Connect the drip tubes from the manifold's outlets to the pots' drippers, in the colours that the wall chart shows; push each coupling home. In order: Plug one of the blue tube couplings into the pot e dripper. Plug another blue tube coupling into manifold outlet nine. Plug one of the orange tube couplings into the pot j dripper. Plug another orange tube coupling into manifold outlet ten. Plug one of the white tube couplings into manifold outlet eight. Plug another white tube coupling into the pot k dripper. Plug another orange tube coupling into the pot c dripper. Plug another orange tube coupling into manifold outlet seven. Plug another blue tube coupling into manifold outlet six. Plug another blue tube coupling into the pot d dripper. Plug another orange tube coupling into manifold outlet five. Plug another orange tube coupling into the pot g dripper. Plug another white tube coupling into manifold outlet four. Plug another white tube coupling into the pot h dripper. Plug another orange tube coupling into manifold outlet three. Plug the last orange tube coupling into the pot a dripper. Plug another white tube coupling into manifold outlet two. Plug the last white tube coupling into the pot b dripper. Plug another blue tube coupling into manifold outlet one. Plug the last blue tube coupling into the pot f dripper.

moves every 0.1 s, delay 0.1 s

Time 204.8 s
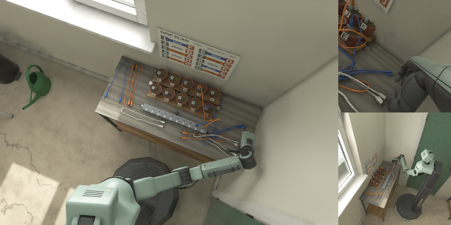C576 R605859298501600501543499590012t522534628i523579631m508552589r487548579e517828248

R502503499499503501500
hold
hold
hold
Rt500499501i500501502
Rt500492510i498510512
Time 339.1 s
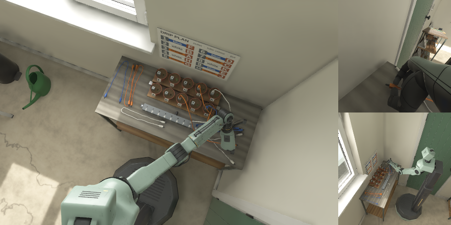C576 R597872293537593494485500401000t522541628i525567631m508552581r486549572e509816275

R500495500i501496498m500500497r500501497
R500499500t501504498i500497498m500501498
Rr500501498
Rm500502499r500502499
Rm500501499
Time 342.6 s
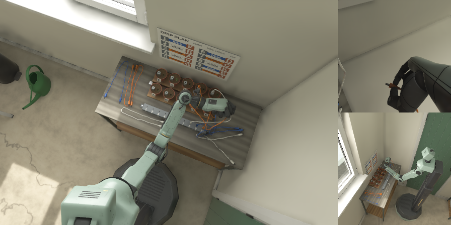C576 R578817327561561450575436515000t523541628i525567631m508554576r486552568e480829278

R473517509488487501500t501507497i501493496
R473518507488487501500t501508496i501492496
R472518506487487502500t501505498i500495498
R470519505487487502500t501504498i500496498r500500499
R470520504488487502500t501505498i501495498
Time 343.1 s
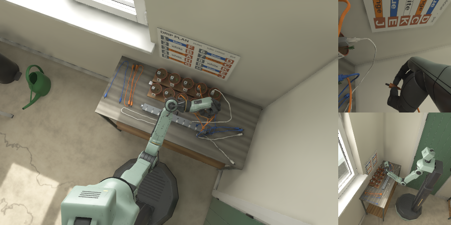C576 R563826331572551453569446548000t523541628i525567631m508554576r486552568e469837267

R470521502488488501500t501507497i501494497
R469522501488488501500t501506497i501495497
R469523501488487502500t501507497i501494497
R469524500487487502500t501506498i501495497
R469526499487487501500t501507497i501494497
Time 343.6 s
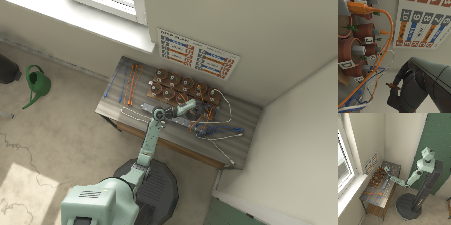C576 R546838333582543461555462575000t523541628i525567631m508554576r486552567e459843252

R470528499488487501500i501493496
R470529498488488501500t501509496i502492496r500500501
R473529497489489501500
R476529496491490501500t501510495i502491495
R480524496492492501500t500510496i501490495
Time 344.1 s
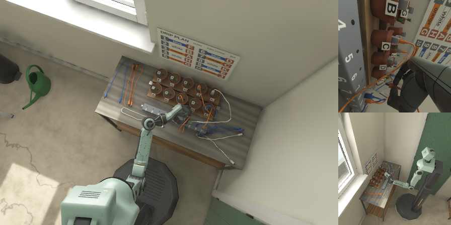C576 R530853332589536472536482592000t523541628i526567631m508554576r486552568e453845237

R486518498494494501500t499507497i500493496
R492512499497496501500t500506498i501494497
R497505499t500505498i501495498
hold
R500500500500500500500
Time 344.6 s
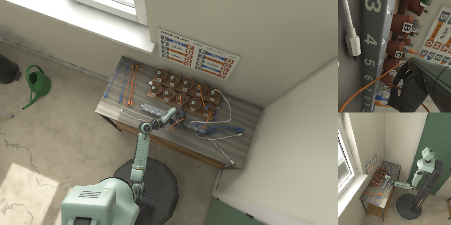C576 R525860332591535477528489595000t522541629i525567631m508554576r486552568e452846230

hold
R500502500
R501506500501500501500
R501509500
R500511500
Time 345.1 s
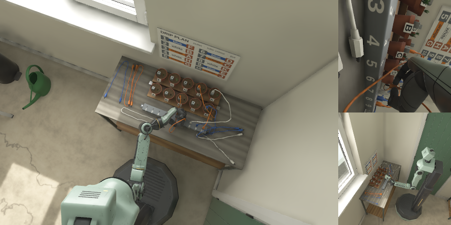C576 R525862332591536477528489595000t522541629i525567631m508554576r486552568e452846230

R500510500
R500508500
R500506500
hold
Ri501494497
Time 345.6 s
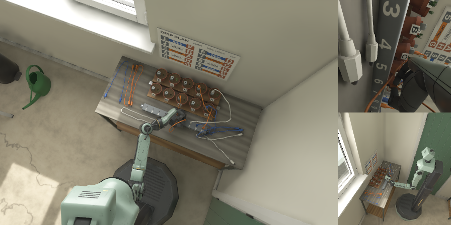C576 R525866332591536477528489595000t522541629i525567631m508554576r486552568e452846230

Rt501507497i501493496
R501501500500501500500t501508497i501492496
Rt502509496i502491495
R500500500500500500500t502510496i502490495
Rt502511495
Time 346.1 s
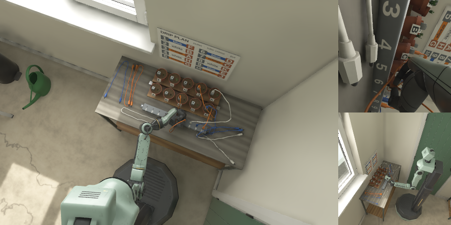C576 R525866332590536477529489595000t522541629i525567631m508554576r486552568e452846230

Ri502490494
hold
Rt502517491i503484490m500500501r500499501
Rt504525486i504477484
Rt504526485i504476483
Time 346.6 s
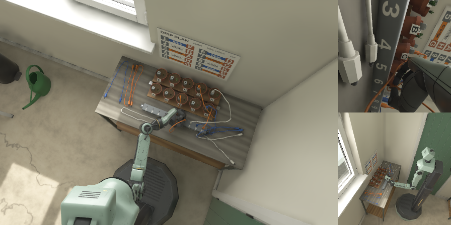C576 R525866332590536477529489595000t522542629i525567631m508554576r486551568e452846230

Rt504526484r500500499
R501501501i506476482m500500499
R501504501t504526484
R501507500
R501510499
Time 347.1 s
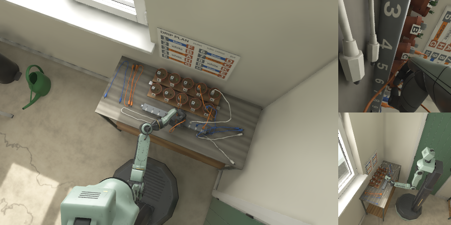C576 R525867331590536477529489595000t522542629i525566631m508554576r486551567e452846230

R501512499
R501516498
R501516498
hold
hold
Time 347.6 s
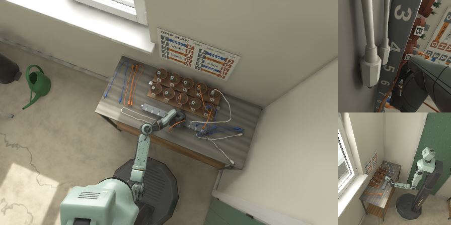C576 R524870331591536477529488595000t519543628i524567632m508554576r486551567e452846230

hold
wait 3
R501506500
R501503501i506475482
R501502501t506518490i504482487m500499503r500499503
Rt504505497i501497495m500499507r500497507
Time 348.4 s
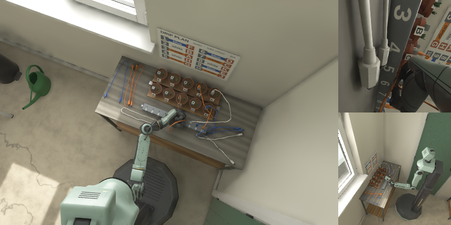C576 R524870331590536477529488595000t519543628i524567632m508554576r486551567e452846230

Rt503495501i499508499m500497510r500499509
Rt504494501i499509500m500498509r500500508
R501502501t503493502i499509501m500499505r500500506
Ri499506500m499502504
hold
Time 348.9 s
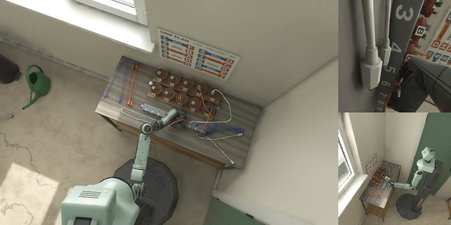C576 R525870332590536477529489595007t522537629i524577631m508551587r487549579e452846230

Rt501497500
R496498500t501496500m500500501
R492495502t500495500
R488491503t500498500
R485488504t499501500
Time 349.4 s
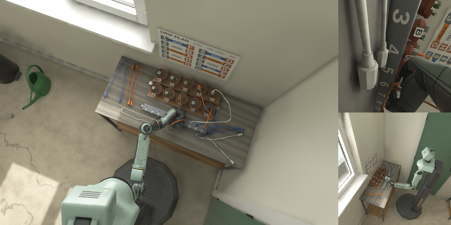C576 R522869332590536477529489595014t523532629i523579630m508552590r487549580e452846230

R486488504
R489490503
hold
R499499501
hold
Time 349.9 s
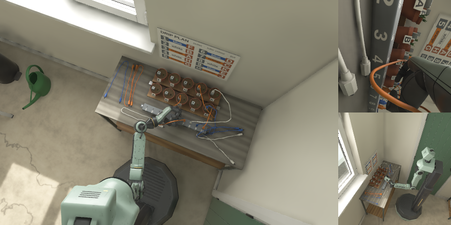C576 R517864334590536477529489595013t522534629i523579630m508552590r487549580e452846231

R500500500
hold
R499499500
R495495501
R489491503
R484487505501500501500
